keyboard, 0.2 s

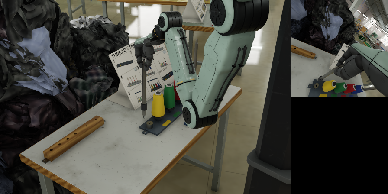R -14 618 1293, -3 100 7, -61 -7 79, 2, tips 21 40 148, 23 69 150, 8 54 76, -14 52 68. Camera 1695, -1 51 86, 100 1 0

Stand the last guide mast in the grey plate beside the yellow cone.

> d11 f3 s6 x2
